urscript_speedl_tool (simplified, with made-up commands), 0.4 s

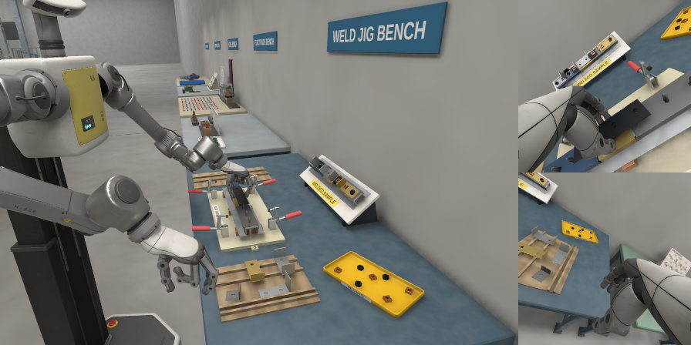R -162 462 560, 0 100 0, 100 0 -6, 58, tips 13 14 134, 25 88 136, 6 88 136, -11 44 71. L -92 554 1206, 3 100 2, -97 4 -26, 35, tips 14 -24 134, 26 -75 135, 7 -75 136, -12 -47 60. Base. Camera 649, -1 36 93, 100 3 0

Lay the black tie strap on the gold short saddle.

right: speedl(in_tool([0.000, 0.000, 0.000, 0.00, 0.00, 0.00]), a=5)
right: rq_move(112)
right: set_thumb([0.000, 0.000, 0.000])
right: set_index([0.000, 0.000, 0.000])
right: set_middle([0.000, 0.000, 0.000])
right: set_ring([0.000, 0.000, 0.000])
left: speedl(in_tool([0.000, 0.003, 0.025, 0.00, 0.00, 0.00]), a=5)
left: rq_move(204)
left: set_thumb([0.000, 0.000, 0.000])
left: set_index([0.000, 0.000, 0.000])
left: set_middle([0.000, 0.000, 0.000])
left: set_ring([0.000, 0.000, 0.000])
set_base([0.000, 0.000, 0.000])
